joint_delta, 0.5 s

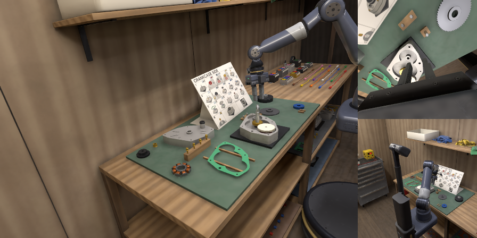R joints -30 44 68 10 72 49, 492 286 157, -14 11 -98, -39 -92 -5, 30. Torso joints 529. Base. Camera 8 1362 581, 65 -65 -40, -74 -66 -13

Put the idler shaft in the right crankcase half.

R531498572406389422500 B500500500
